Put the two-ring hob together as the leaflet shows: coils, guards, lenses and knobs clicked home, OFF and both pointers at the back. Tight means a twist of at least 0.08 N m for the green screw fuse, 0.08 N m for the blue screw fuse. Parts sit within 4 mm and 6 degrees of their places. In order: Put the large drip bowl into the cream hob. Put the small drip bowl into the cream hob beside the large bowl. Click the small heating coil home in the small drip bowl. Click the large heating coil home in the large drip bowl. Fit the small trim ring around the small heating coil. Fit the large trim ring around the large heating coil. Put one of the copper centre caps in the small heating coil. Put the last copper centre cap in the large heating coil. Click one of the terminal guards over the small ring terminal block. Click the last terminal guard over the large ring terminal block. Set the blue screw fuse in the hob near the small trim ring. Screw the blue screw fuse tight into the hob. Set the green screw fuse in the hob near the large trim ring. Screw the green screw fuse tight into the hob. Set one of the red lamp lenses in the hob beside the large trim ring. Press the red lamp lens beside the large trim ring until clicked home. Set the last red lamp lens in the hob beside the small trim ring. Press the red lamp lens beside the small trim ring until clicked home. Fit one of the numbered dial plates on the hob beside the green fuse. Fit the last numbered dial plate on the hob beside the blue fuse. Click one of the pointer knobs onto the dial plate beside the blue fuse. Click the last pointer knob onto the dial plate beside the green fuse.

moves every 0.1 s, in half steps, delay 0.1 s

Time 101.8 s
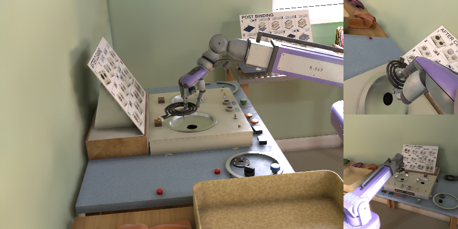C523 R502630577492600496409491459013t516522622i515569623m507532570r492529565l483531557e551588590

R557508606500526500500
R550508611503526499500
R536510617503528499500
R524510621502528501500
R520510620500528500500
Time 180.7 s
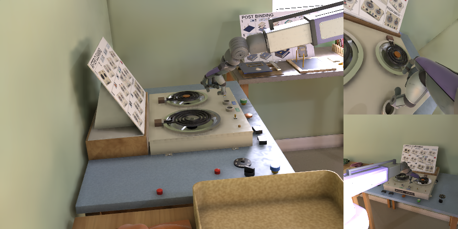C523 R528642627499600500432499573021t517520605i517577605m506536587r492531578l482532570e575587608

R621528450500560496500
R605536456502552497500
R582540465500542496500
R550536478499526497500
R525528490499514497500
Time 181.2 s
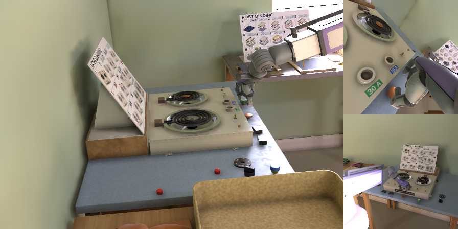C523 R555650616499600501472499596021t517520605i517577605m506536587r492531578l482532570e590593592

R509516497
hold
hold
hold
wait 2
R501500503
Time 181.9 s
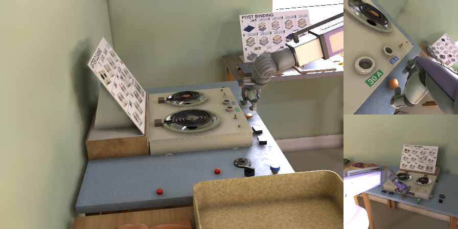C523 R558654614500600500478500598021t517520605i517577605m506536587r492531578l482532570e591596591

hold
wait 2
R500510500
R500522500499498502500
R502532501
R503534502
